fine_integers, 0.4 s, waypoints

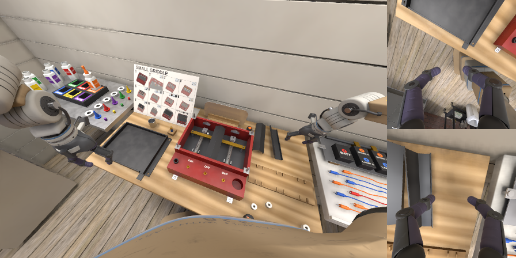R 387 -599 901, 23 -11 -97, -41 -91 0, 66, tips 0 -42 146, 0 41 147. L 326 270 1054, 0 0 -100, 0 -100 0, 44, tips 0 31 146, 0 -30 147. Base. Camera 92 -13 1457, 63 -10 -77, -15 -99 0
38733,-59935,90064,29914,-6453,3892,6599,0,-4178,14623,0,4081,14683,32587,27006,105404,-31399,-9,24,4433,0,3098,14594,0,-2995,14657,0,0,0

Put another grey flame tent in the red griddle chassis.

39914,-57365,91040,28833,-5983,3444,3525,0,-2366,14637,0,2368,14697,32600,27017,105401,-31398,-2,18,4426,0,3068,14602,0,-3088,14626,0,0,-1
